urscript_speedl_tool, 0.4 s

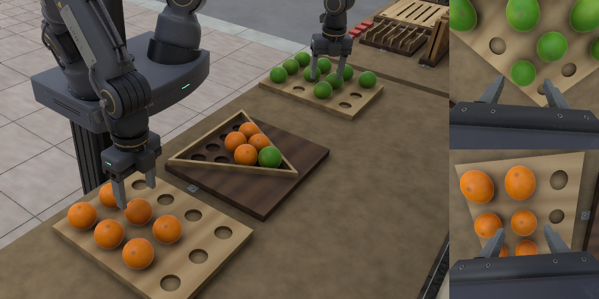R -156 605 687, 0 100 1, 60 -1 80, 69. L 328 604 1245, 0 100 0, 100 0 6, 70. Base. Camera 701, 2 58 81, 100 -3 0

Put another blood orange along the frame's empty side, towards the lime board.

speedl(in_tool([-0.002, -0.001, 0.086, 0.02, -0.01, 0.00]), a=5) # right
rq_move(94) # right
speedl(in_tool([0.000, 0.000, 0.000, 0.00, 0.00, 0.00]), a=5) # left
rq_move(93) # left
set_base([0.000, 0.000, 0.000])
